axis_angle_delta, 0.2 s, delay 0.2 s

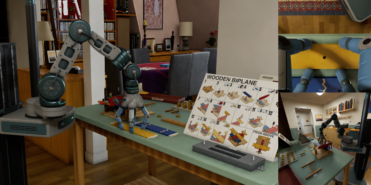R 505 36 20, 0 0 -100, -16 99 0, 78, tips 0 -47 157, 51 0 158, 0 50 157, -48 0 157. Base. Camera 850 -1363 470, -21 96 -20, 98 22 0

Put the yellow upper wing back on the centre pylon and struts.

position: 0.0 0.0 -0.1; rotation: 0.50 0.74 0.45 0.1; gripper: 6.0; thumb: 0.0 0.9 -0.2; index: -1.2 0.0 -0.2; middle: 0.0 -1.1 -0.2; ring: 1.4 0.0 -0.3
base: 0.0 0.0 0.0
